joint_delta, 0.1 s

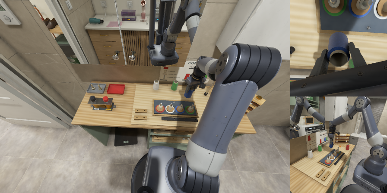R joints 3 41 78 0 61 -33, 559 -25 140, 1 0 -100, -51 86 0, 44. Torso joints 481. Base. Camera 14 170 718, 58 14 -80, 23 -97 0

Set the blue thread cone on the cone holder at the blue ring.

R488428573501502512494 B500500500
